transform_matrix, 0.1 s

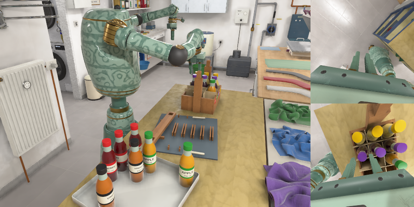R 476 -72 1048, 8 14 -99, 88 -47 1, 40. L 414 494 1160, 0 0 -100, 3 -100 0, 16. Base. Camera 166 -1339 1440, 5 91 -42, 100 -6 -2
right matrix: 0.459 0.885 0.079 0.476 0.874 -0.466 0.139 -0.072 0.160 0.005 -0.987 1.048; gripper: 0.040
left matrix: 1.000 0.027 0.001 0.414 0.027 -1.000 -0.001 0.494 0.001 0.001 -1.000 1.160; gripper: 0.016
base: 0.000 0.000 0.000

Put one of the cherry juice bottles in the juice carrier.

right matrix: 0.524 0.850 0.047 0.454 0.844 -0.526 0.106 -0.108 0.115 -0.016 -0.993 1.065
left matrix: 1.000 0.027 0.002 0.414 0.027 -1.000 -0.002 0.494 0.002 0.002 -1.000 1.160
